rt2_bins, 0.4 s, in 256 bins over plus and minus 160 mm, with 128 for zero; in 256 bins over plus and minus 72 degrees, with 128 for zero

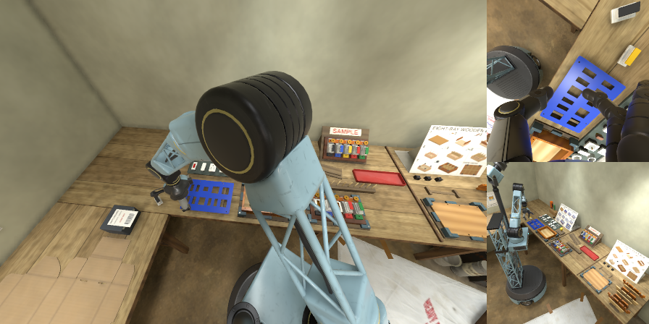R 117 667 134, 0 -1 -100, 52 85 -1, 54, tips 0 -39 176, 30 123 159, 0 38 178, -30 124 157. Base. Head 35 52. Camera 1 247 863, 50 35 -79, 58 -82 0

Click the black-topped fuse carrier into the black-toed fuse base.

0 94 212 117 128 128 144 165 128 128 128 128 128 128 128 128 128 128 128 128 128 128 128 128 128
